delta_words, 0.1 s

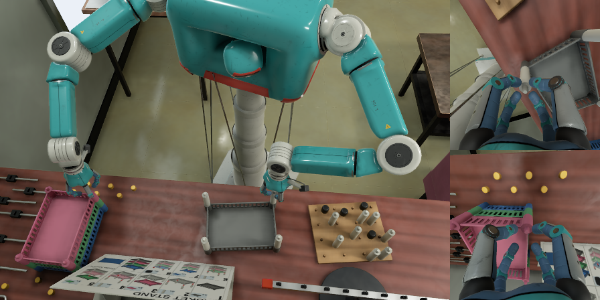R -510 999 495, -9 99 -8, 62 -1 -79, 35, tips 0 -24 123, 24 0 123, 0 24 123, -24 0 123. L 106 1039 489, -1 100 0, 26 0 -97, 23, tips 0 18 121, 17 0 122, 0 -18 122, -18 0 122. Base. Camera 1168, -5 85 53, 100 6 0

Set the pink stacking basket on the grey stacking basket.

R right 2 down 20 tipaway 0 close 1t500500500i500500500m500500500r500500500 L right 13 up 37 near 5 cw 1 open 5t500503501i504500501m500497501r497500501
